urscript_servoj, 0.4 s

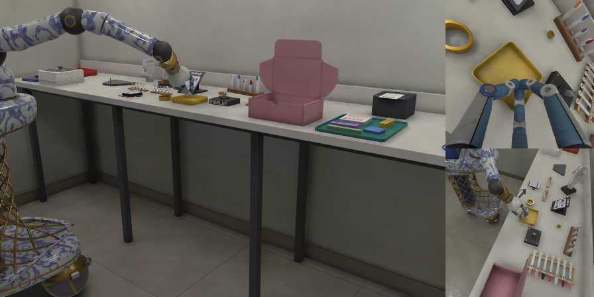R joints 76 65 1 51 51 52 -9, 387 -649 847, 69 -16 -71, -12 -99 10, 0, tips 0 -9 147, 6 3 146, -7 3 146. Torso joints 469. Base. Camera -1263 -1202 1153, 92 23 -30, 24 -97 -1
servoj([1.3303, 1.1427, 0.0194, 0.8835, 0.8823, 0.9163, -0.1630])
rq_move(255)
set_thumb([0.000, -0.009, 0.147])
set_index([0.006, 0.003, 0.146])
set_middle([-0.007, 0.003, 0.146])
set_torso([0.469])
set_base([0.000, 0.000, 0.0000])

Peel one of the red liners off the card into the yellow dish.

servoj([1.3364, 1.0357, 0.0166, 0.9734, 0.8755, 0.9323, -0.1511])
rq_move(217)
set_thumb([0.000, -0.020, 0.147])
set_index([0.019, 0.010, 0.147])
set_middle([-0.018, 0.009, 0.146])
